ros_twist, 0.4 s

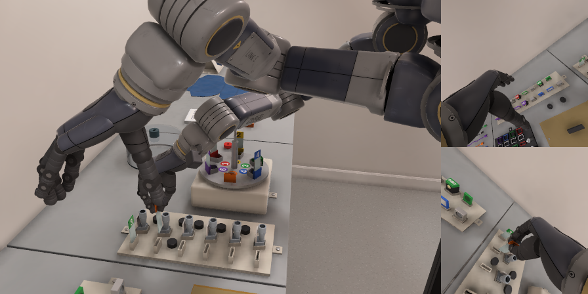R 558 39 120, 6 1 -100, 99 9 6, 0, tips 15 41 124, 23 53 125, 7 53 125, -10 40 61, -21 40 55. L 498 345 358, 0 0 -100, -100 0 0, 96, tips 15 12 123, 21 -106 124, 4 -106 125, -13 -107 122, -28 -104 102. Base. Camera 302 710 612, 16 -88 -44, -98 -18 1

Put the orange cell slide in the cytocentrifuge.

right_twist: {linear: {x: -0.089, y: -0.141, z: 0.099}, angular: {x: 0.00, y: 0.02, z: 1.11}}
right_gripper: {position: 0.000}
right_thumb: {thumb_x: 0.000, thumb_y: 0.000, thumb_z: 0.000}
right_index: {index_x: 0.000, index_y: 0.000, index_z: -0.002}
right_middle: {middle_x: 0.000, middle_y: 0.000, middle_z: 0.000}
right_ring: {ring_x: 0.000, ring_y: 0.002, ring_z: -0.007}
right_little: {little_x: -0.003, little_y: 0.002, little_z: -0.007}
left_twist: {linear: {x: 0.000, y: -0.003, z: 0.001}, angular: {x: 0.00, y: 0.00, z: 0.00}}
left_gripper: {position: 0.096}
left_thumb: {thumb_x: 0.000, thumb_y: 0.000, thumb_z: 0.000}
left_index: {index_x: 0.000, index_y: 0.000, index_z: 0.000}
left_middle: {middle_x: 0.000, middle_y: 0.000, middle_z: 0.000}
left_ring: {ring_x: 0.000, ring_y: 0.000, ring_z: 0.000}
left_little: {little_x: 0.000, little_y: 0.000, little_z: 0.000}
cmd_vel: {linear: {x: 0.000, y: 0.000}, angular: {z: 0.000}}
